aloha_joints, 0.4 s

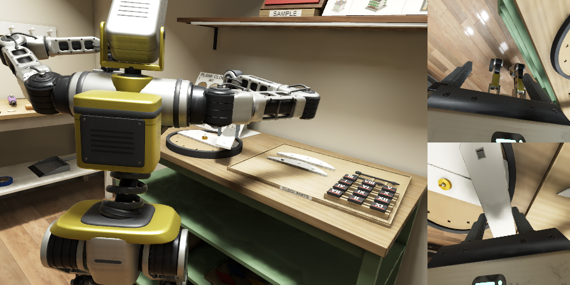R joints 91 66 -81 117 -85 98 62, 383 -276 86, 0 0 -100, -18 -98 0, 56. L joints 114 47 -91 117 -68 97 -109, 360 162 171, 0 0 -100, 0 -100 0, 110. Torso joints 344. Base. Camera -744 -204 388, 96 -2 -29, 1 -100 8
[1.992, 0.817, -1.591, 2.034, -1.184, 1.696, -1.902, 1.00, 1.582, 1.149, -1.417, 2.036, -1.486, 1.715, 1.076, 0.51, 0.344, 0.000, 0.000, 0.000]

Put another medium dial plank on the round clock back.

[1.991, 0.818, -1.590, 2.034, -1.184, 1.696, -1.902, 1.00, 1.576, 1.007, -1.409, 1.986, -1.502, 1.717, 0.864, 0.42, 0.344, 0.000, 0.000, 0.000]
